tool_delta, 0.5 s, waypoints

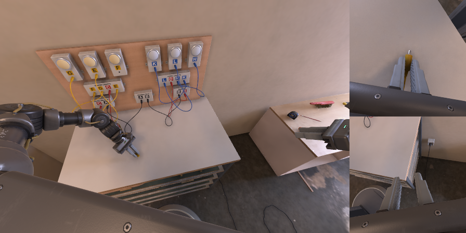R 472 414 268, -38 76 53, 81 -1 58, 25. L -223 714 320, 50 82 -28, -49 0 -87, 11. Base. Head 12 50. Camera 746, 0 77 64, 100 0 0

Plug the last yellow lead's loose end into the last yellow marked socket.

R500500500 L543459383536494446489 B500500500
